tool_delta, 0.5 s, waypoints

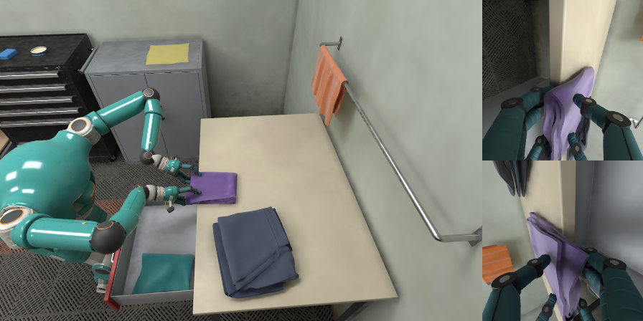R -205 996 694, 85 46 25, -46 89 -3, 30, tips 0 -27 145, 12 21 147, -12 19 147. L -214 993 801, 88 47 -11, 48 -88 4, 25, tips 0 25 146, 12 -18 147, -12 -17 147. Base. Camera 1802, 0 74 67, 100 0 0

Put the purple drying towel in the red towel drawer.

R499489494489500502486t500509500i500499499m500490500 L499510495508500499475t500489500i500502500m500509500
